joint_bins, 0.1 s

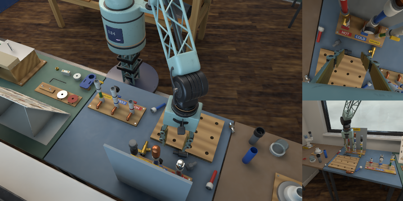R joints -45 57 71 -7 50 -140, 751 668 116, 10 -4 -99, 15 -99 5, 73. Torso joints 162. Base. Camera 1170 773 977, -54 -27 -80, -42 91 -2

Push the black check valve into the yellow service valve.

128 133 121 134 133 123 105 128 128 128 128
